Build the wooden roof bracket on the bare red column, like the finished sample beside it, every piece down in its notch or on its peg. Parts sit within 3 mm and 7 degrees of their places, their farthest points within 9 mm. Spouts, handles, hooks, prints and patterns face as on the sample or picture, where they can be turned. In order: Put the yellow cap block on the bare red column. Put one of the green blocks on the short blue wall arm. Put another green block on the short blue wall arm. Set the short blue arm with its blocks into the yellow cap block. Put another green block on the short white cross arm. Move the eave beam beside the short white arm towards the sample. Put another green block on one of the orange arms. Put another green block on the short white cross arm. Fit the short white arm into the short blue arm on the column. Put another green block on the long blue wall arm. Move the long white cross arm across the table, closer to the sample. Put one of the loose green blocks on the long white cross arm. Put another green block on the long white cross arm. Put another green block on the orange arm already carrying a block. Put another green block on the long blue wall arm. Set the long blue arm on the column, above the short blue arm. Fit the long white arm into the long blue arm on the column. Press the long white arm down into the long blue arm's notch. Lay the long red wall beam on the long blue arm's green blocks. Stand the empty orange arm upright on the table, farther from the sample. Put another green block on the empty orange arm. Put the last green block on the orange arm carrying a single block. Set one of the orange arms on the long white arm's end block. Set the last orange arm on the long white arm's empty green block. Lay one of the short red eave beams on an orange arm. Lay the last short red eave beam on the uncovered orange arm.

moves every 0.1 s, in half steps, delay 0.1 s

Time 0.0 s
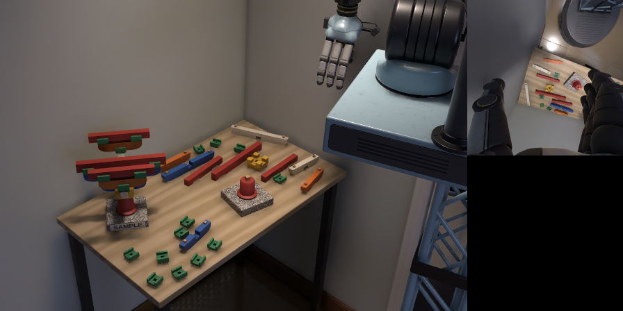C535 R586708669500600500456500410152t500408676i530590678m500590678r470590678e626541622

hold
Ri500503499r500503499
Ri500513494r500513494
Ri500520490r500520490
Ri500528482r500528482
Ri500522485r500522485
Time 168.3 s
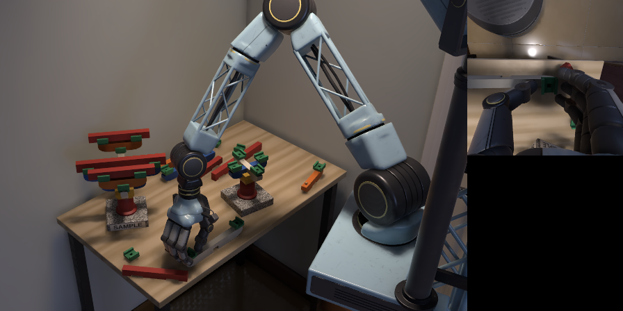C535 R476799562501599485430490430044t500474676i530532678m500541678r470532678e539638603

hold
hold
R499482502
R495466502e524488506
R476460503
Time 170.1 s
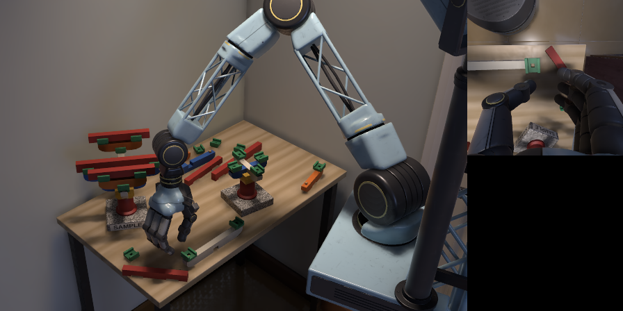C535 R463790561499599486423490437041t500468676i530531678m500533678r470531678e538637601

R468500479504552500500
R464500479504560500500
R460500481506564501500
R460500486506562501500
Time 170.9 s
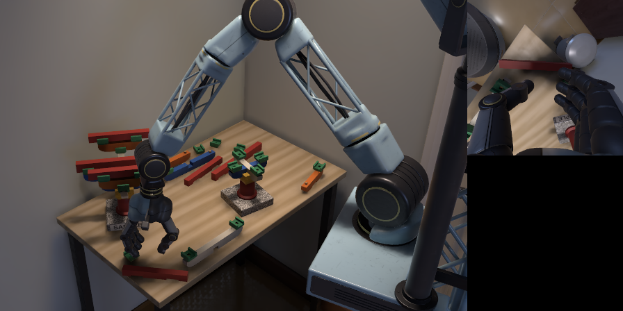C535 R446790556491600497402492520043t500466676i530532678m500532678r470531678e523631573

R456504511505562498500
R456506520505560498500
R461510531504554497500
R464514538503546499500
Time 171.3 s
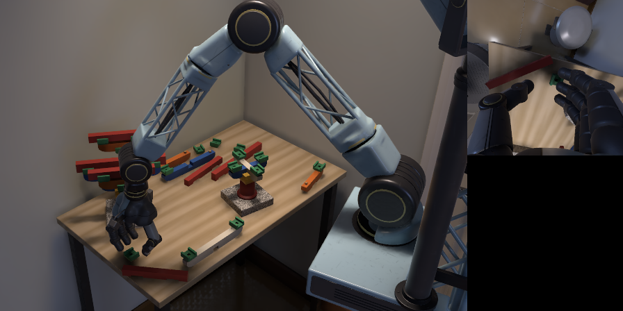C535 R437792559494600503420493559043t500466676i530532678m500532678r470531678e516634564

R474518541503530499500
R484518530502512501500
R492516519
R498508508502500501500
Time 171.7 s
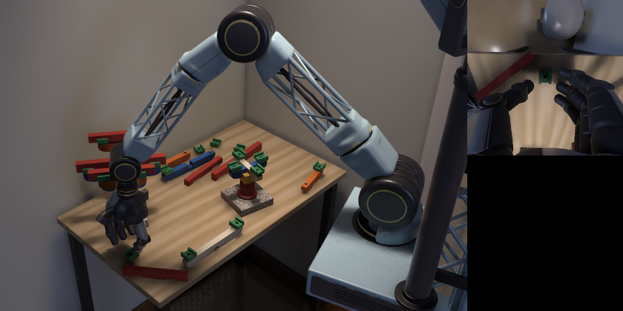C535 R433796566495600505429493570043t500466676i530532678m500532678r470531678e512638564

R500504500
R501502498500500500500
hold
hold
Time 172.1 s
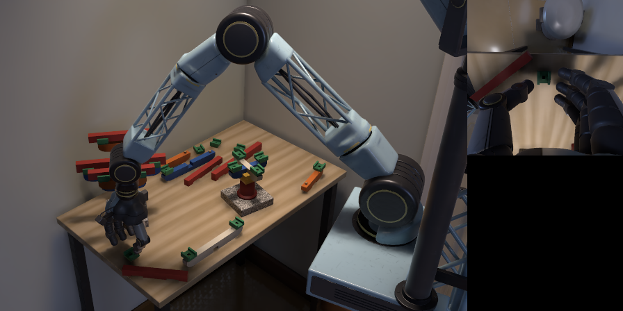C535 R433796566495600505429493570043t500466676i530532678m500532678r470531678e511638564

hold
R500510500
R502524501
R502536501
R500538500
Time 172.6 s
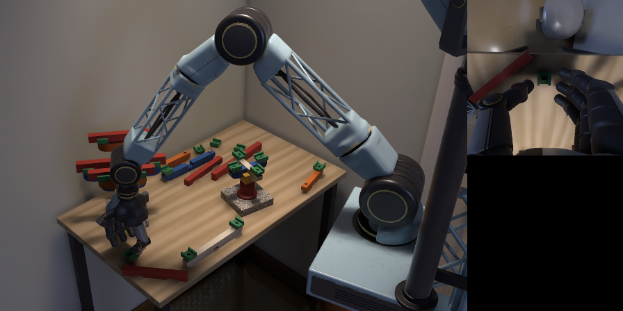C535 R433800566495600505429493570043t500466676i530532678m500532678r470531678e509641564

R500530500
R500522500
R500510500
hold
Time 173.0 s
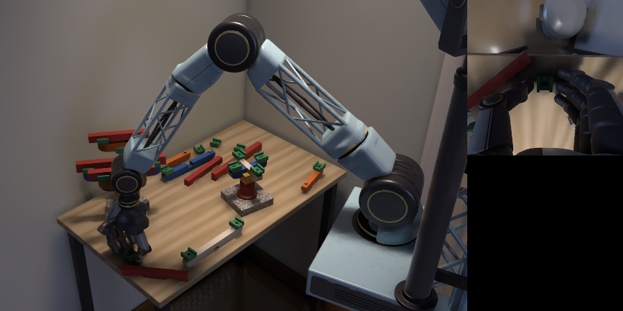C535 R433806566495600505429493570043t500466676i530532678m500532678r470531678e506644564

hold
Rt500512500m500493501
Rt500514499m500490499
Rt500515499m500489498
Rt500515498m500488497
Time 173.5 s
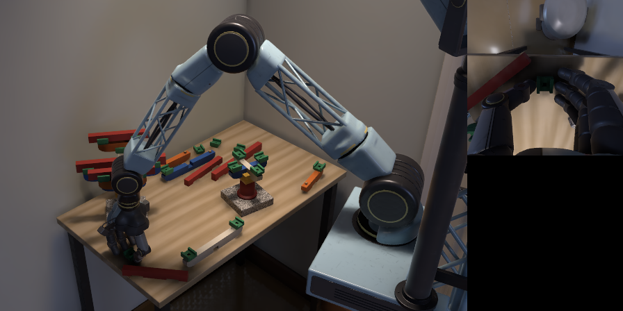C535 R433806566495600505429493570029t500474676i530532678m500527678r470531678e506644564

Rt500516497m500487496
Rt500517496
hold
Rm500483495
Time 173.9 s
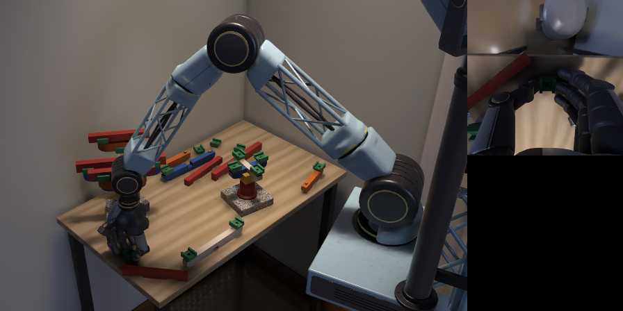C535 R433806566495600505429493570027t500480677i530532678m500530679r470531678e506644564

Rt500512496
Rm500481495
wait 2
R502486496
R507468495e520476501
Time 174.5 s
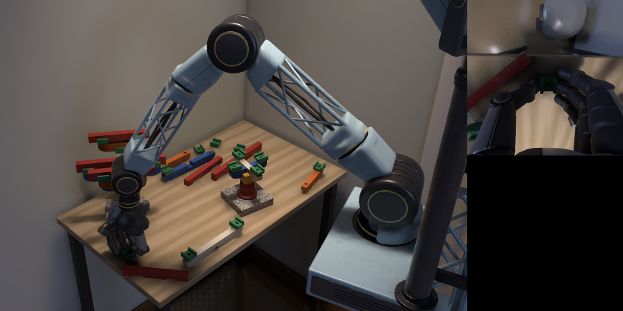C535 R433805566495600505429493570027t500481677i530532678m500531679r470531678e507643564

R532446487e540454496
R560434484e560434489
R589434490500498500500e574424489
R607442502e582426496
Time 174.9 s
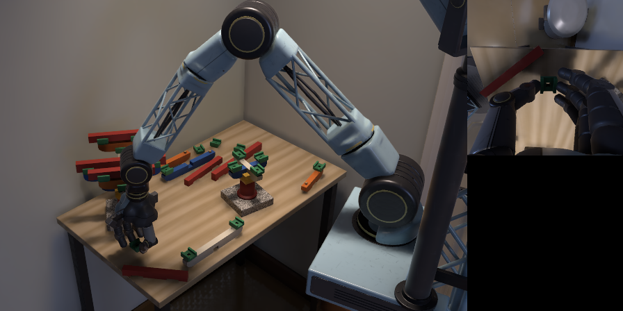C535 R445792563494600505429492570027t500481677i530532678m500531679r470531678e519631562

R620454516498496499500
R623462524499494497500
R622466535
R618468542499496497500
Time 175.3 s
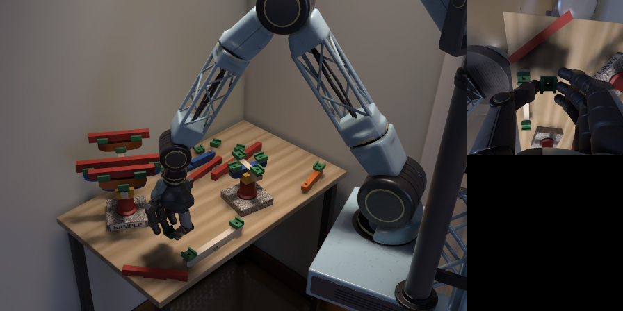C535 R470783568494600505426492567027t500481677i530532678m500531679r470531678e537617562

R618470546499496497500
R616472550499494497500
R612474553
R610474558498496499500e575468487
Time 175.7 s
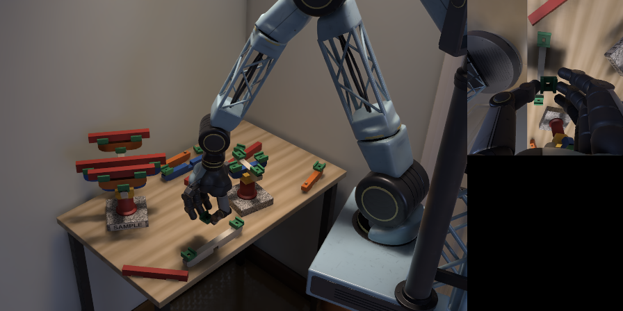C535 R495777579494600505424492565027t500481677i530532678m500531679r470531678e556608564

R609476560498494499500e565470471
R606476561501494498500e559474470
R607478568501496498500e552480473
R605478571501496498500e544484476
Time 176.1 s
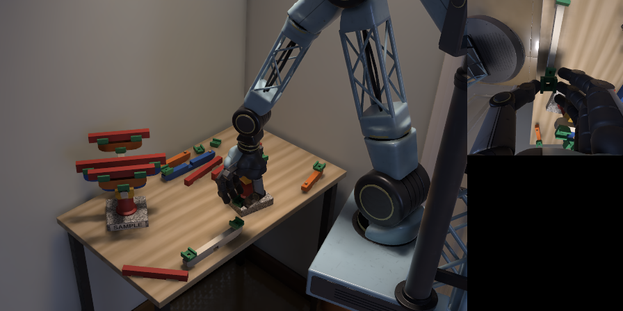C535 R518772593493600504422492562027t500481677i530532678m500531679r470531678e570602558

R600482571501496498500e537488481
R596484571501494498500e531492492
R591486575
R591486580501496498500
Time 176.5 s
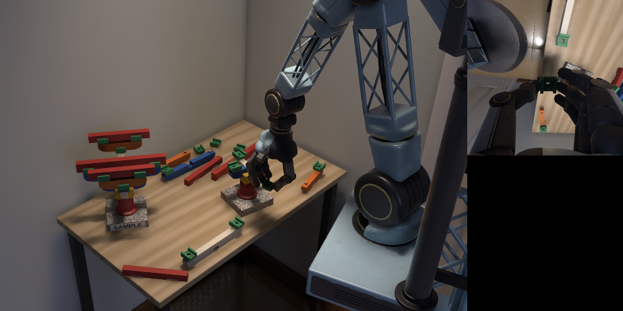C535 R539768608493600504420492559027t500481677i530532678m500531679r470531678e578600557

R590490586501494498500
R590494591502494496500
R585502597500494496500
R580510601501494498500
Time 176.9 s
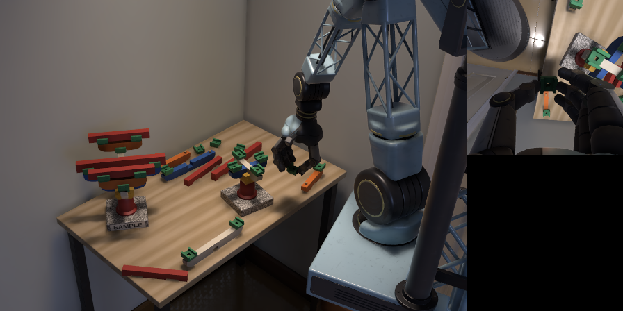C535 R558767627494600504417493555027t500481677i530532678m500531679r470531678e584601565

R569526604501494498500
R555544601501496498500
R533568588501498498500
R516588565503498499500
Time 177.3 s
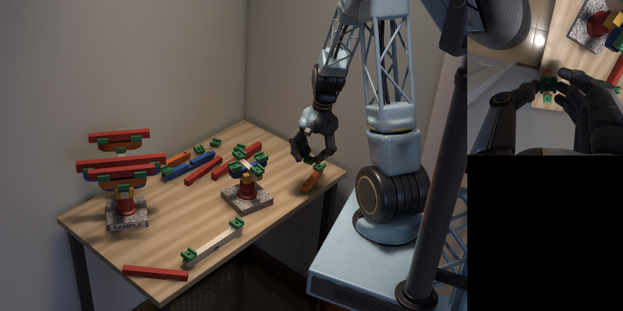C535 R570776648494600503415493553027t500481677i530532678m500531679r470531678e584609585

R503586538
R495570518
R495546504
R497526501
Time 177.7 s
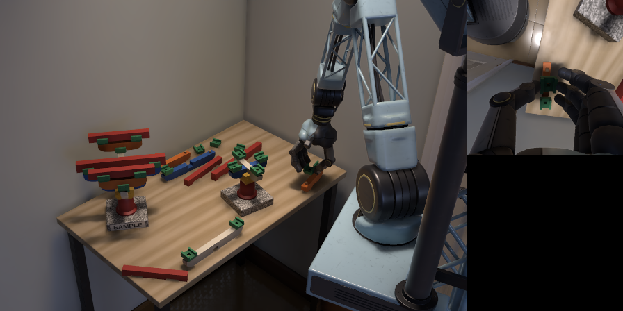C535 R570791653494600503415493552027t500481677i530532678m500531679r470531678e583618601

R498512499
hold
hold
R500500500
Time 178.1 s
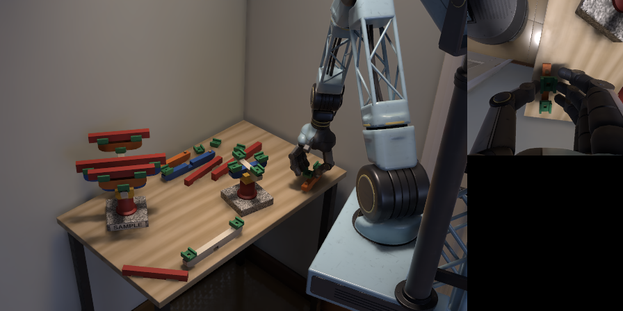C535 R570793653494600504415493552027t500481677i530532678m500531679r470531678e583619602

hold
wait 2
R494504490
R490510481502502501500
R490512481
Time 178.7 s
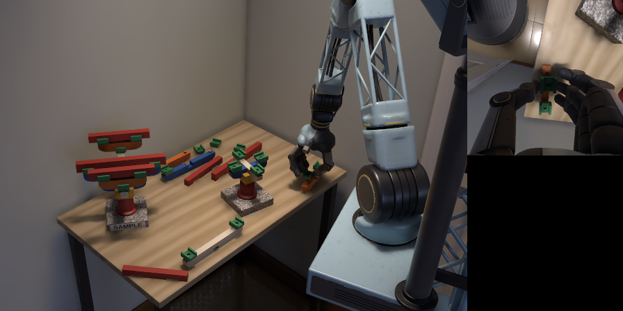C535 R569794652494600504415492552027t500481677i530532678m500531679r470531678e582619602

R493512487502502501500
R497510494
R499508497
R500510500
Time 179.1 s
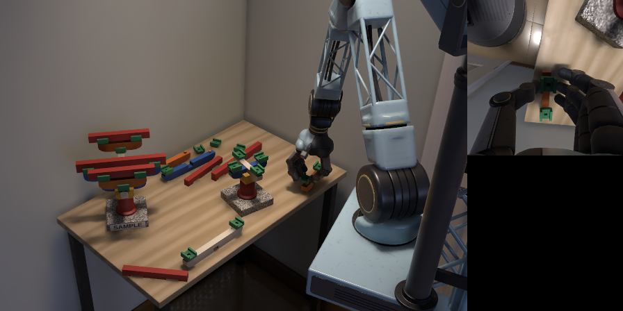C535 R568796650493600505416491553027t500481677i530532678m500531679r470531678e582620603

R500512500
R500514500
R502514501
R501514503
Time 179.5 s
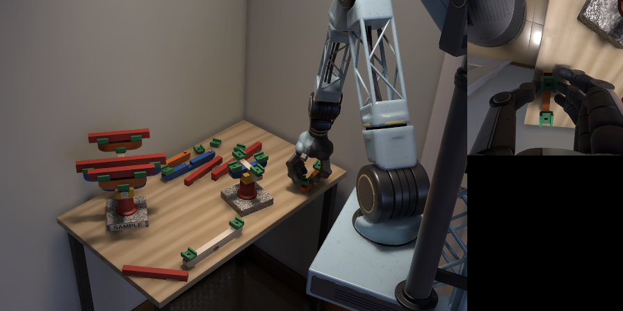C535 R568799650493600505416491553027t500481677i530532678m500531679r470531678e582622606

R502510501
R500506500
hold
R500498500
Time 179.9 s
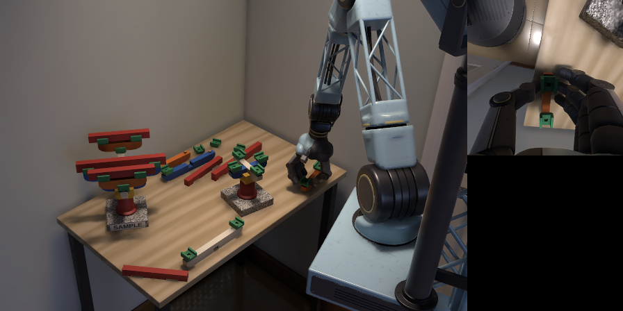C535 R568800650493600505416491553027t500481677i530532678m500531679r470531678e582623607

R499494497
hold
hold
hold
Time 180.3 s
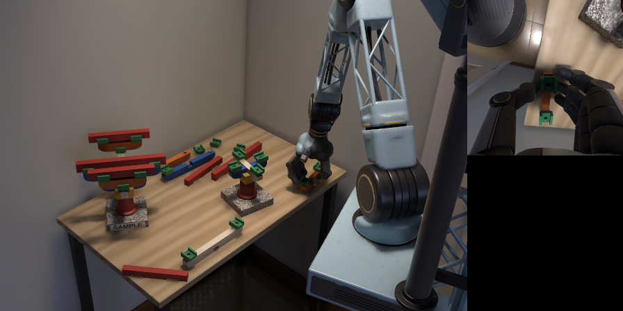C535 R568799650493600505416491553027t500481677i530532678m500531679r470531678e582622606

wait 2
Rt500489499m500509500
Rt500491498
Rt500492497m500509500
Rt500494499m500506500
Rt500499501m500501500
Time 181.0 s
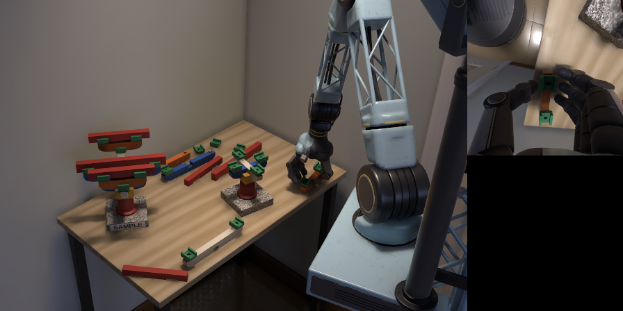C535 R568799650493600505416491553043t500473675i530532678m500539679r470531678e582622606

Rt500502501m500499499
Rt500504501
hold
hold
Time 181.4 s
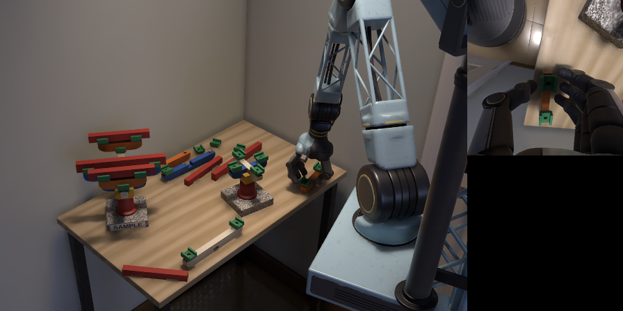C535 R568799650493600505416491553042t500474676i530532678m500539678r470531678e582622606

hold
hold
R499484502
R497466505
R490454515
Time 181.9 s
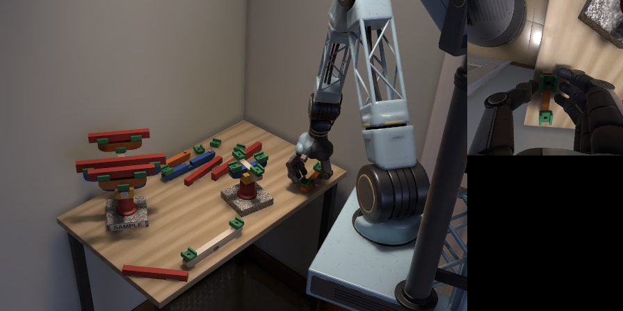C535 R568797650493600505416491553040t500475676i530532678m500539678r470531678e582620603

R478456529
R459472555
R444494577
R439510581
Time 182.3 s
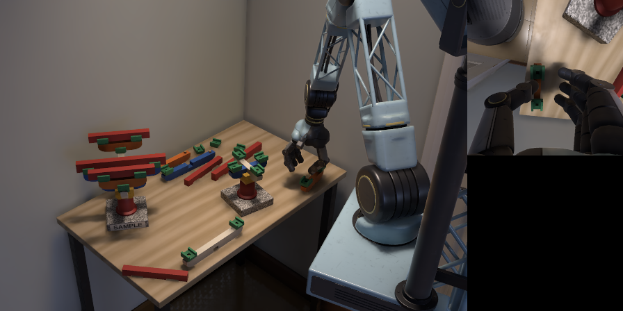C535 R562789659493600505416491553040t500475676i530532678m500539678r470531678e577620602

R448514572
R465510549
R477506531
R487504516
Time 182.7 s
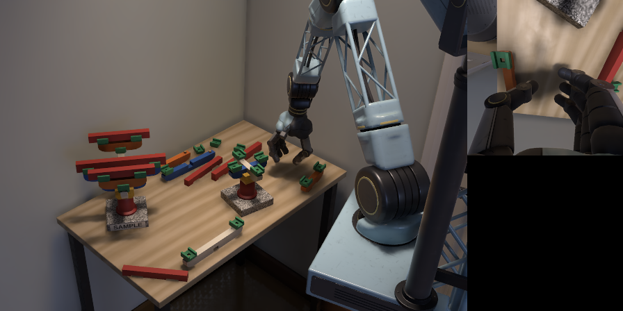C535 R552792672494600505416492553040t500475676i530532678m500539678r470531678e571626608

R494502508
hold
hold
hold
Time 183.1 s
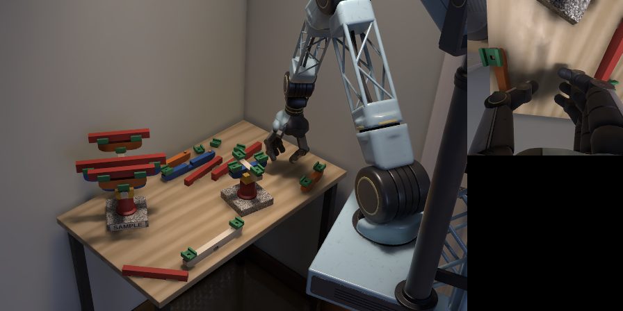C535 R550792673493600505416492553040t500475676i530532678m500539678r470531678e571627608

R491498509500504500500t500491500m500493500
R479498518500512500500
R464498530499530497500
R452498540499546497500m500498500
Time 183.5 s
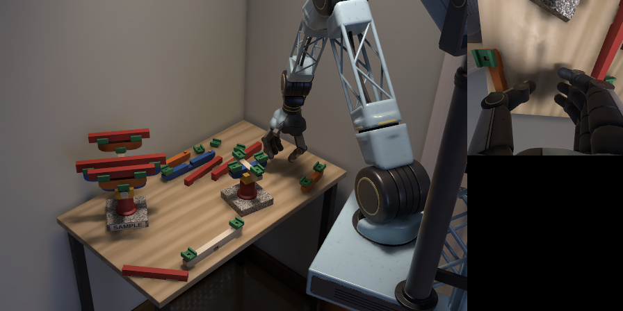C535 R546792677494600505422492562041t500468676i530532678m500532678r470531678e566628608

R443498549498556499500
R440496554496560498500
R439496556496562498500
R437498555498564499500
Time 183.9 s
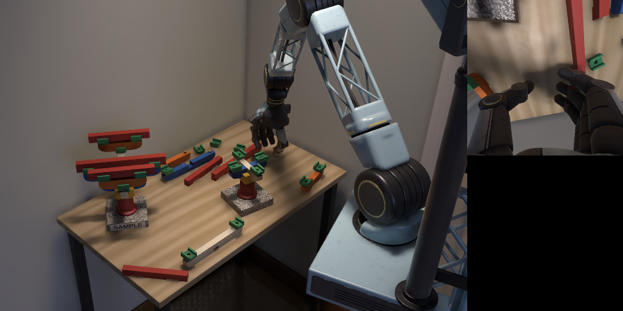C535 R534791688498600504456495589043t500466676i530532678m500532678r470531678e549636609

R440498554498564499500
R440498554498564499500e428558503
R441500552498564499500e434560506
R442502551497562501500e445560510
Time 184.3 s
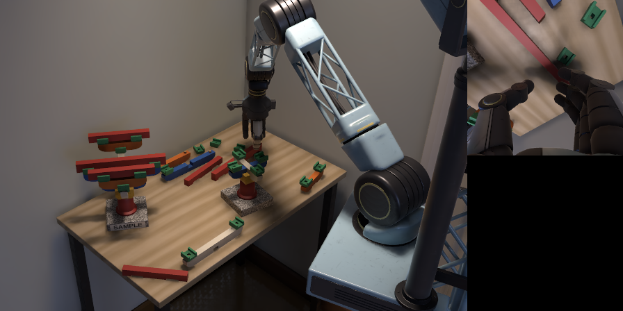C535 R521791700501600502502498600043t500466676i530532678m500532678r470531678e535648610

R451506546499558502500
R459512539499552502500
R468516526499538502500
R482520517499522502500
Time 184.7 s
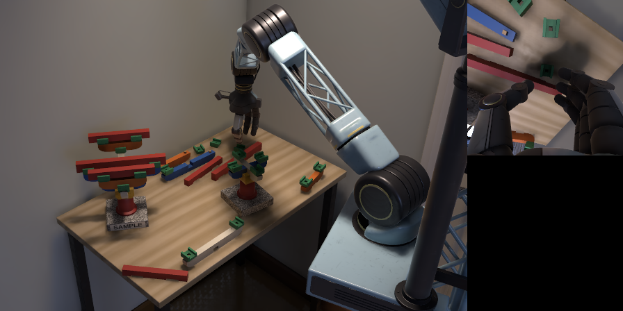C535 R511793708500600500539500592043t500466676i530532678m500532678r470531678e527660613

R494518508
R499512502
R500504500502500501500
hold
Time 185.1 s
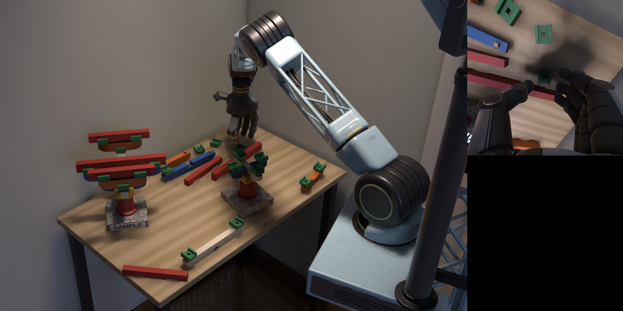C535 R510796709500600500542500591043t500466676i530532678m500532678r470531678e526662614

hold
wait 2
R498512499
R498524499
R498536499
